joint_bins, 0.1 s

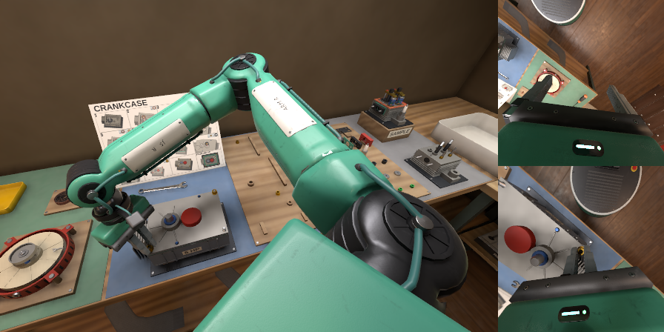R joints 99 28 -109 111 -76 81 -121, 461 -92 103, -22 -8 -97, -32 95 -1, 12. L joints 151 55 -124 108 126 -99 46, 464 317 428, 0 0 -100, 0 100 0, 110. Torso joints 631. Base. Head -49 42. Camera 109 -61 598, 49 -56 -67, -75 -66 0

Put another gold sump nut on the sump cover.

129 130 128 133 121 124 132 0 128 128 128 128 128 128 128 255 128 128 128 128 128 128
